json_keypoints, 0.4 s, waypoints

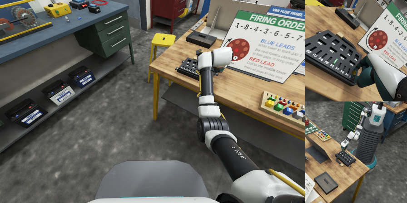R 644 -353 49, 5 -2 -100, 82 -58 5, 4, tips 16 34 123, 15 61 125, 6 45 63, -10 43 56, -22 42 51. Base. Camera 99 -2 531, 59 -1 -81, -1 -100 0
{"arm": {"points": [638.6, -349.9, 168.6, 634.4, -346.1, 48.1, 653.7, -359.7, 49.3], "thumb": [15.6, 34.3, 123.5], "index": [15.4, 61.1, 125.4], "middle": [6.5, 44.9, 62.5], "ring": [-9.9, 43.1, 55.7], "little": [-21.9, 41.8, 50.9]}, "base": [0.0, 0.0, 0.000]}

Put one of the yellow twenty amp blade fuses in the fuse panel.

{"arm": {"points": [640.6, -348.6, 160.7, 635.9, -345.1, 40.4, 652.2, -356.7, 41.1], "thumb": [20.7, 71.5, 103.8], "index": [23.0, 24.0, 104.8], "middle": [6.4, 45.0, 62.6], "ring": [-10.0, 43.4, 55.5], "little": [-21.5, 41.8, 50.9]}, "base": [-0.2, 0.1, 0.000]}
